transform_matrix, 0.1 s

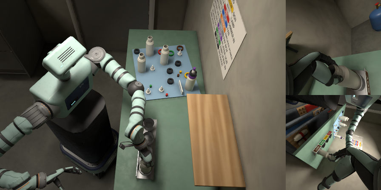R 406 -378 247, 84 9 -53, -10 99 0, 81, tips 13 -10 103, 18 89 104, 3 90 105. L 618 -105 167, 0 0 -100, -96 30 0, 26, tips 14 -18 104, 20 -56 105, 6 -58 105. Base. Camera 792 -420 1306, -29 47 -83, 85 53 0
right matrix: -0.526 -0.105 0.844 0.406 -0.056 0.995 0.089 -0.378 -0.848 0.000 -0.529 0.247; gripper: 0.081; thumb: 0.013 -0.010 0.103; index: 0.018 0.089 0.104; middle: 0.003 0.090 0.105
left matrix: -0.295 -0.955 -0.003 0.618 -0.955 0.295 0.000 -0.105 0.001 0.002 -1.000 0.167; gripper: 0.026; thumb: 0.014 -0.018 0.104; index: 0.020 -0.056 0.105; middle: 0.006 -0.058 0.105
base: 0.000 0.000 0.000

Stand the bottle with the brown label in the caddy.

right matrix: -0.526 -0.105 0.844 0.406 -0.056 0.995 0.088 -0.378 -0.848 -0.001 -0.529 0.247
left matrix: -0.295 -0.955 -0.002 0.618 -0.955 0.295 0.000 -0.105 0.000 0.002 -1.000 0.162; gripper: 0.011; thumb: 0.016 -0.046 0.095; index: 0.018 -0.043 0.101; middle: 0.005 -0.043 0.099
